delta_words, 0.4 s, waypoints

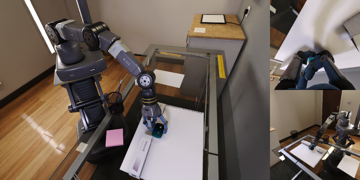R 40 535 342, 9 90 -42, 91 -24 -33, 39, tips 0 -6 120, -16 0 78, 0 46 125, 13 0 99. Camera 563, -5 66 75, 100 8 0

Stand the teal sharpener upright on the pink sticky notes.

R left 19 up 36 away 2 tipaway 10 cw 4 tipright 7 close 15t500507498i499500502m500490499r506500492
